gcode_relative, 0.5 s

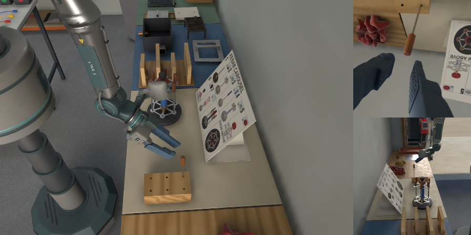R 491 -458 248, 59 -50 -63, 66 75 2, 28. Base. Camera 281 -894 944, 29 59 -75, 90 -44 1

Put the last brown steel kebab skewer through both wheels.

G91 G1 X25.0 Y-25.2 Z-34.7 A-0.1 B-0.4 C0.0 S28.3
